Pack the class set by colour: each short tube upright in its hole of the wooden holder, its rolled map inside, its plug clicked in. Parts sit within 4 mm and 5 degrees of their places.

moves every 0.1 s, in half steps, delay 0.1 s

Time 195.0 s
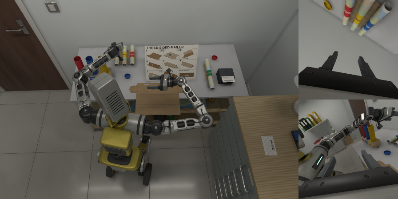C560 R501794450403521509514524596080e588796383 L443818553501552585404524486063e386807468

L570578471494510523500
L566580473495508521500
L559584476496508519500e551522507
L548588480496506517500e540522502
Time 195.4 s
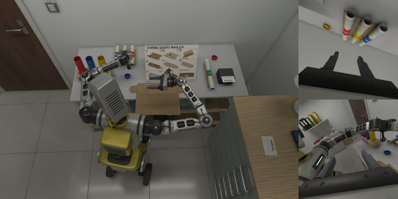C560 R501794450403521509514524596080e588796383 L458836547497556583401507492058e397812469

L532588486497504510500e533534499
L517578493499502504497e518536496
L507556497499502502497
L501534498
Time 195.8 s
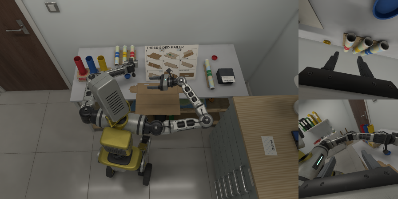C560 R501794450403521509514524596080e588797383 L464854545495557582400500495055e402819469

L500514500
hold
hold
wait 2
L498508503
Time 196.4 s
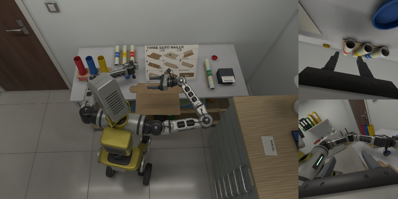C560 R501794450403521509514524596080e588797383 L465856544496557582400500495055e402820469

L495520507
L497536515
L499546522
L499544522
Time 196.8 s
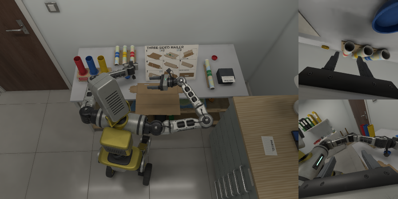C560 R501794450403521509514524596080e588797383 L464862547496557582400500495055e404823468

L499536519
L500526514
L500518510
L499508504
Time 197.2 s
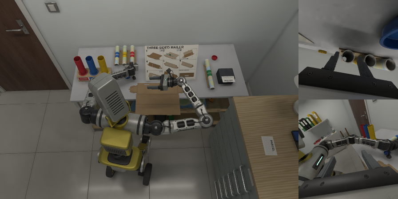C560 R501794450403521509514524596080e588797383 L464870551496557582400500495055e407825467

hold
L500500500
L500500500500500500477
hold
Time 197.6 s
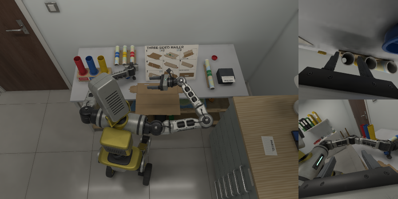C560 R501794450403521509514524596080e588797383 L464870551496557582400500495054e407826467

hold
hold
L500500500500500500497
hold
hold
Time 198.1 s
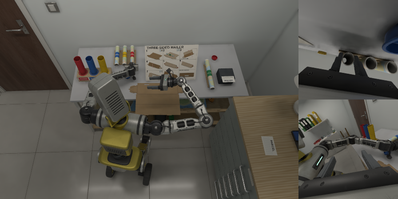C560 R501794450403521509514524596080e588797383 L464870551496557582400500495033e407826467

L500490500
L500476500
L494454501500498497500
L488438499498496496500
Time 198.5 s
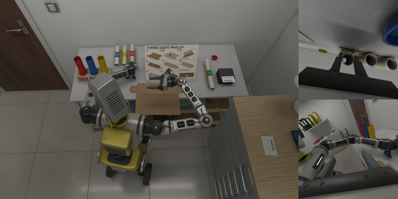C560 R501794450403521509514524596080e588797383 L463865551496558582400500495033e405823468

L471426499494488491500
L454422499489480487500
L447420499488478486500
L445422498487476484500
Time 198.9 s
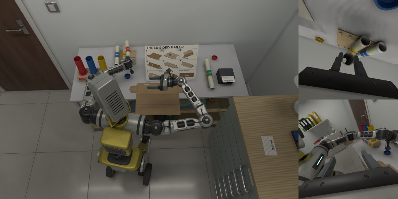C560 R501794450403521509514524596080e588797383 L454848551491564577402508482033e399815469

L441426497487476484500
L441426497487476484500
L441426497486474482500
L442428498486474482500
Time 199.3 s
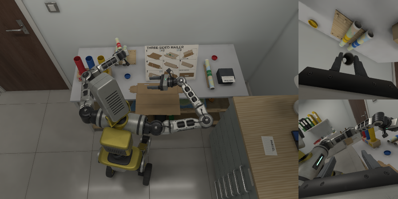C560 R501794450403521509514524596080e588797383 L441831550487573567409518462033e394807469

L448434497488478486500
L455444497491482489500
L470462498494486491500e494472498
L481478499496492495500
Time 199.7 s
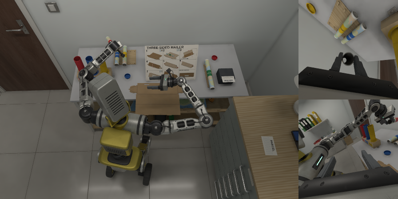C560 R501794450403521509514523596080e588796383 L432819549485579559418523448033e392800469

L493490500498496499500
hold
hold
L500498500
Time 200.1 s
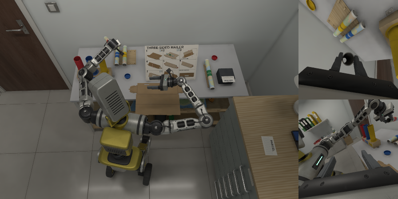C560 R501794450403521509514524596080e588796383 L431818549485580558419523447033e392799469

hold
L500498500
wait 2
L500498500
R500490500e500490500 L500488500e500488500
R500472500e500474500 L500472500e500472500
R498460499e500462500 L500460500e502460501
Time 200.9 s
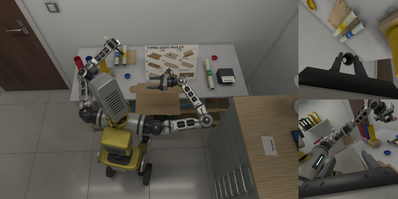C560 R501792450403521509514524596080e588794383 L431815549485580558419523447033e392796469

R498456499e500458500 L500456500e502458501
R500458500e500458500 L500460500e500458500
R500470500e501466498 L500472500e498468499
R500488500 L500486500
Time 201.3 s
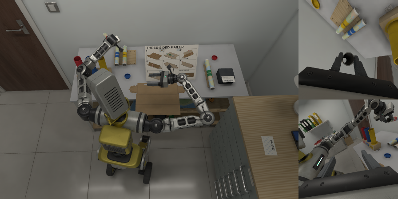C560 R501783450403521509514523596080e588785383 L431806549484580558419523447033e392787469

hold
hold
hold
hold
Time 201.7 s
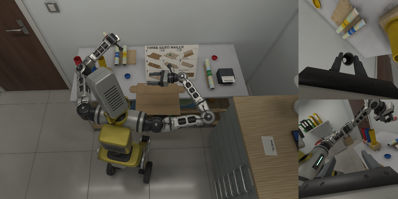C560 R501782450403521509514524596080e588785383 L431805549485580558419523447033e392787469

L494494498500496497500
L487486494497494493500
L475476487497488488500
L465470480496482482500
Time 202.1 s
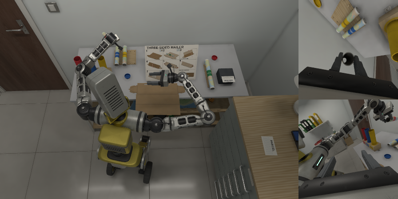C560 R501782450403521509514524596080e588785383 L429803548486581557422525444033e390786468

L456466476495476479500
L451464475493474478500
L451460475493474475500
L451460475493474475500
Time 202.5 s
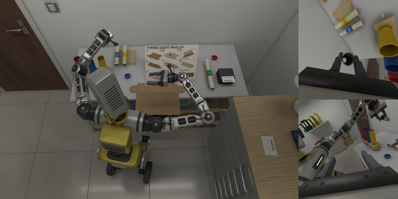C560 R501782450403521509514524596080e588785383 L419795543490585551438535429033e383784466

L450462474493474475500
L453462474493474475500
L453462474493474475500
L451462475492474477500
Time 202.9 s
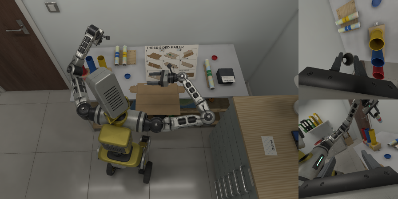C560 R501782450403521509514524596080e588785383 L408787537497589545461540417033e377781464

L451462475492474477500e474478484
L453462474495476477500e467470481
L451460475495476477500e466468476
L453460476493474475500e471466475
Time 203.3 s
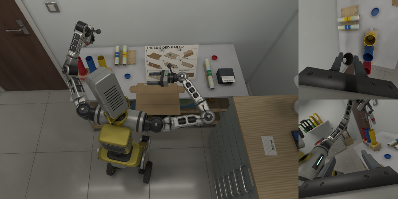C560 R501782450403521509514524596080e588784382 L397778531506591540486541410033e371775459

L454460475493474475500e476468478
L451460475492474477500e482476477
L453462476492474477500e481472474
L453460476495474477500
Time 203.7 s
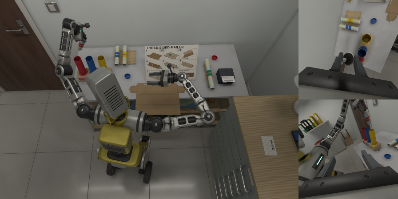C560 R501782450403521509514524596080e588784382 L386769526515592537512535407033e366768454

L453458476495474477500
L453460476493474475500
L453460476493474475500
L453460476492474477500e499462474
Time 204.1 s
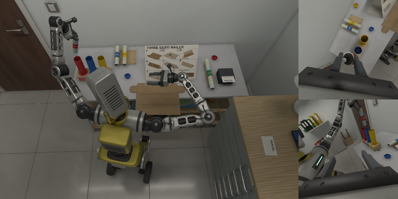C560 R501782450403521509514524596080e588784382 L376760520526590536537526411033e364763451

L453460476493474478500e498454472
L453462476495474477500e504456473
L452470478495474477500e506460477
L453480479493476478500e508466481
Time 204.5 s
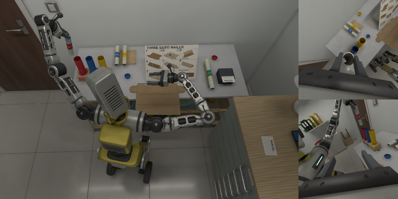C560 R501782450403521509514524596080e588784383 L365752515535586538557512419033e365753445

L460500481495478479500
L468522487496482485500
L479534492497490490500
L495528497
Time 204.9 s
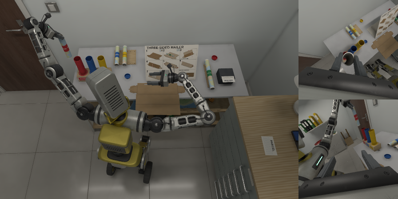C560 R501782450403521509514524596080e588784382 L357754511540582540570501429033e357758441

L501516498
hold
L500500500
hold
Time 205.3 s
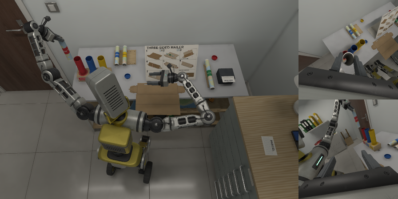C560 R501782450403521509514524596080e588784382 L357757511541582540570500429033e355761440

L502500501
L509504509
L517510517
L527516527
L534522532
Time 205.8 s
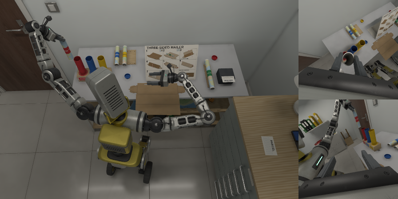C560 R501782450403521509514524596080e588784382 L360758514541582540570500429033e356762442

L532530528
L522538521
L509544509
L502550501
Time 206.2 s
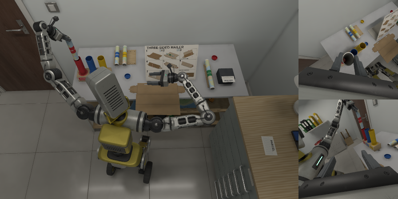C560 R501782450403521509514524596080e588784382 L366766519541582540570500429033e353768443

L500566500e465542480
L500582500e461544472
L500594500
L500602500
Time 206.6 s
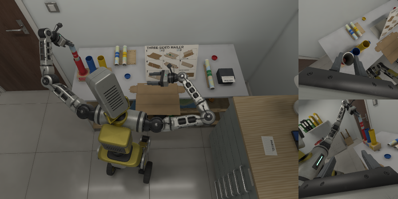C560 R501782450403521509514524596080e588784382 L366782519541582540570500429033e345778437

L498602499
L498598499
L500580500
L500560500
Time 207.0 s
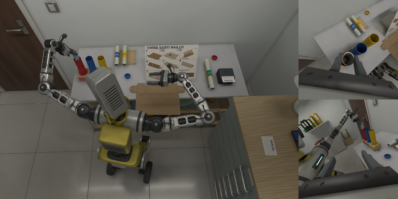C560 R501782450403521509514524596080e588784382 L366804519541582540570500429033e340787430

L498542499
L498528499
L500514500
hold
